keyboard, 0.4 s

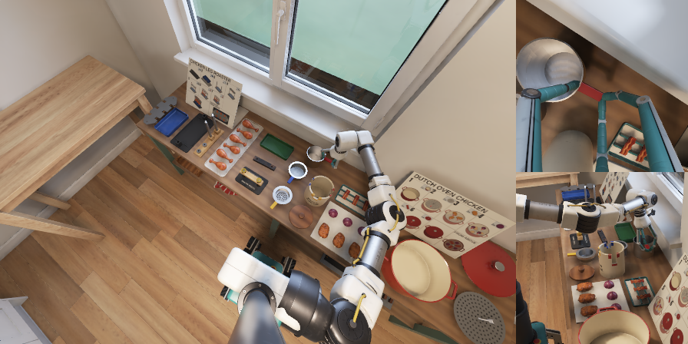R 417 1054 560, 13 98 16, 83 -2 -56, 29, tips 0 -52 200, 4 3 198, -5 3 198. Camera 1143, 0 90 43, 100 0 0

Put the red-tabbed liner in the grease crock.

> r40 s9 x4
